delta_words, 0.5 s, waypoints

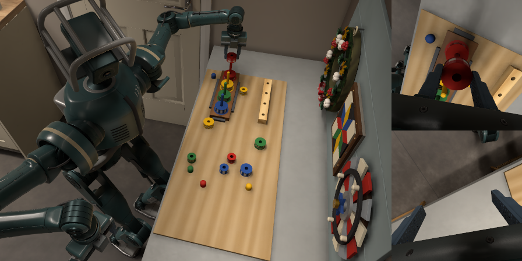R -257 881 300, 0 100 0, 47 0 88, 110. L 172 957 1222, 0 100 0, 100 0 -6, 45. Base. Camera 1121, 0 78 63, 100 0 0

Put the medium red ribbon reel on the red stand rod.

R right 0 L right 1 down 27 near 2 close 9
